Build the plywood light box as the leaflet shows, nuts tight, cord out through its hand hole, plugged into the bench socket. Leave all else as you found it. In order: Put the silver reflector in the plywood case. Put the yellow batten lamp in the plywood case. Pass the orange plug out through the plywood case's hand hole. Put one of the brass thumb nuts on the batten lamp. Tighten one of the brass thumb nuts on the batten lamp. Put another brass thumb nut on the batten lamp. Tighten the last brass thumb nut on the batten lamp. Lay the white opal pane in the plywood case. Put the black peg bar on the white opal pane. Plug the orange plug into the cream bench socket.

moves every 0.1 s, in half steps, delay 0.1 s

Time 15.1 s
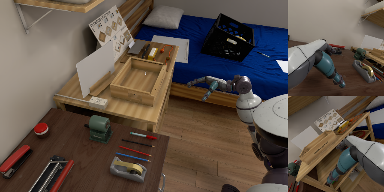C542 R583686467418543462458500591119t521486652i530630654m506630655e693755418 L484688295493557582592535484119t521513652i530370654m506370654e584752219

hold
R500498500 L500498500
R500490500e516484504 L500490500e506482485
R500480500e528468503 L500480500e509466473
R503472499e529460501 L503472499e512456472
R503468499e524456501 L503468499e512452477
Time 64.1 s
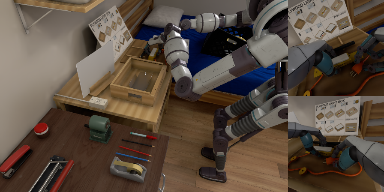C542 R541686594477576439404493528000t520545652i536571655m509554583e691633623 L525685574505598517597500474041t522465653i530404654m506404655e564665447

Rt510525490m500501497 Lt500498500
Ri500473487m500501498
Lt500502500
Lt501492497i500507499m500504499
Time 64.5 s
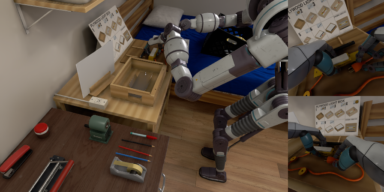C542 R541687594477576440404493528000t523543653i524572654m509555579e691633623 L525686574505598517597500474040t522464653i530404654m506404654e564665447

Rt505524491i504478491 Lt502481494i500514498m500508498
Rt503517494i503484495m500501499 Lt503473491i500519497m500510498
R499490497t502511497i501490497 L498492495i500517497
R497476492 L496478487e487492491
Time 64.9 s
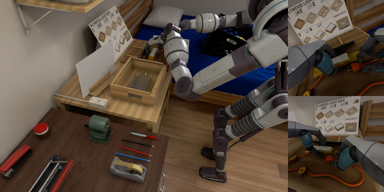C542 R541687594477576440404493528001t526543653i524573654m509556578e692633623 L525686574505598517597500474035t522462652i530407654m506406654e564665446

R496462487t501511497 L492464480m500509498
R497454485 L493456478
R497448485 L496448478
R497442487 L501438480
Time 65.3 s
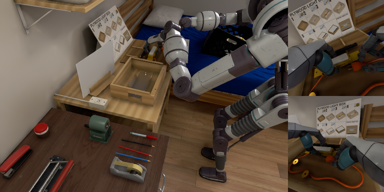C542 R540679591477576440404493528002t526543653i524573655m509556578e691629625 L523679570505598517597500474034t522462652i530407654m506406654e561664444

R496440487 L503432481e479482501
R496438487 L505434482e477480502
R496438487 L503432481e478480504
R497440487t500511496 L505432482e481482506
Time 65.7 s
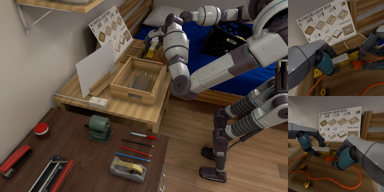C542 R539666588477576440404493528002t526543653i524573655m509556578e690624628 L524665566505598518597500474034t522462652i530407654m506406654e557660444

R498452490 L504446488e485484508
L503472495
hold
R500500500
